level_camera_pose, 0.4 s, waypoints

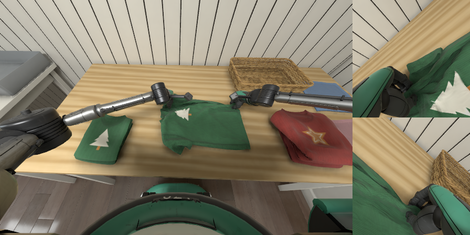R 306 484 405, 0 100 2, 5 -2 100, 0, tips 17 47 120, 21 62 125, 4 62 124, -13 60 122, -28 62 109. L -35 483 411, 0 100 2, -6 2 -100, 1, tips 17 -45 120, 20 -62 125, 4 -60 124, -12 -59 121, -28 -61 109. Base. Head 0 49. Camera 498, 0 82 57, 100 0 0
R576621351500600502505498600000t500500500i500500500m500500500r500500500l500500500 L491621353500600502494502400001t500500500i500500500m500500500r500500500l500500500 B500500500 E500500

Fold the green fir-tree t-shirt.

R576622350500600501505499600000t502520490i500482494m500492498r500498500l500498500 L491621352499600502494502400000t502478489i499519493m501507498r500503500l500503500
